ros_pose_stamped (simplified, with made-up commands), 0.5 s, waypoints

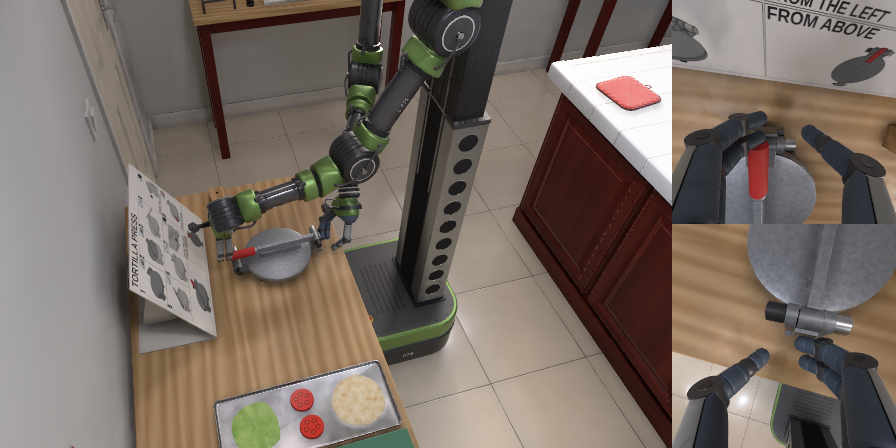R 342 243 923, 43 15 -89, 33 -94 0, 28, tips 0 -24 146, 12 19 145, -12 23 146. L 644 213 949, 11 -6 -99, 1 -100 7, 37, tips 0 27 145, 12 -26 147, -12 -27 147. Base. Camera 639 1238 2133, -20 -64 -74, -96 28 2
right_pose: {position: {x: 0.3416, y: 0.2430, z: 0.9231}, orientation: {x: -0.958, y: -0.164, z: -0.233, w: 0.038}}
right_gripper: {position: 0.0279}
right_thumb: {thumb_x: 0.0000, thumb_y: -0.0240, thumb_z: 0.1457}
right_index: {index_x: 0.0115, index_y: 0.0192, index_z: 0.1448}
right_middle: {middle_x: -0.0115, middle_y: 0.0227, middle_z: 0.1462}
left_pose: {position: {x: 0.6439, y: 0.2128, z: 0.9494}, orientation: {x: 0.998, y: 0.006, z: 0.053, w: 0.033}}
left_gripper: {position: 0.0365}
left_thumb: {thumb_x: 0.0000, thumb_y: 0.0273, thumb_z: 0.1452}
left_index: {index_x: 0.0115, index_y: -0.0260, index_z: 0.1465}
left_middle: {middle_x: -0.0115, middle_y: -0.0266, middle_z: 0.1472}
base: {forward: 0.0000, left: 0.0000, turn_left: 0.000}

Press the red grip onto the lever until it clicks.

right_pose: {position: {x: 0.3553, y: 0.2455, z: 0.9241}, orientation: {x: -0.956, y: -0.167, z: -0.239, w: 0.040}}
right_gripper: {position: 0.0322}
right_thumb: {thumb_x: 0.0000, thumb_y: -0.0243, thumb_z: 0.1450}
right_index: {index_x: 0.0115, index_y: 0.0280, index_z: 0.1486}
right_middle: {middle_x: -0.0115, middle_y: 0.0231, middle_z: 0.1463}
left_pose: {position: {x: 0.6200, y: 0.2120, z: 0.9417}, orientation: {x: 0.999, y: 0.015, z: 0.040, w: 0.034}}
left_gripper: {position: 0.0362}
left_thumb: {thumb_x: 0.0000, thumb_y: 0.0274, thumb_z: 0.1452}
left_index: {index_x: 0.0115, index_y: -0.0257, index_z: 0.1466}
left_middle: {middle_x: -0.0115, middle_y: -0.0247, middle_z: 0.1461}
base: {forward: 0.0000, left: -0.0001, turn_left: 0.000}
